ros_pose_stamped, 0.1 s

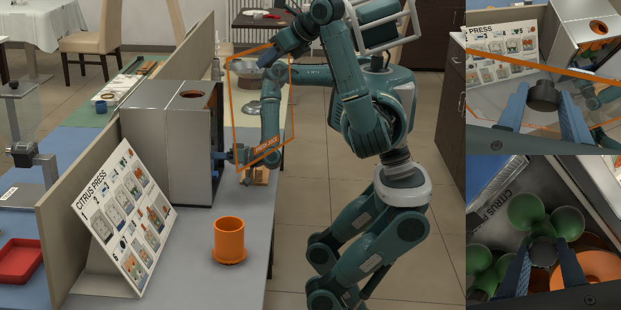R 550 61 910, 100 0 0, -1 87 49, 31. L 343 388 1324, 66 -36 -67, -48 -88 -1, 35. Base. Camera 251 1732 1685, 12 -90 -41, -99 -13 -1
right_pose: {position: {x: 0.5497, y: 0.0613, z: 0.9104}, orientation: {x: 0.176, y: 0.683, z: 0.180, w: 0.685}}
right_gripper: {position: 0.0310}
left_pose: {position: {x: 0.3429, y: 0.3878, z: 1.3244}, orientation: {x: 0.883, y: -0.229, z: 0.397, w: 0.099}}
left_gripper: {position: 0.0351}
base: {forward: 0.0000, left: 0.0000, turn_left: 0.000}

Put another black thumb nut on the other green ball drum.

right_pose: {position: {x: 0.5547, y: 0.0604, z: 0.9114}, orientation: {x: 0.176, y: 0.682, z: 0.179, w: 0.686}}
right_gripper: {position: 0.0000}
left_pose: {position: {x: 0.3423, y: 0.3874, z: 1.3260}, orientation: {x: 0.883, y: -0.229, z: 0.398, w: 0.099}}
left_gripper: {position: 0.0000}
base: {forward: 0.0001, left: -0.0002, turn_left: 0.000}
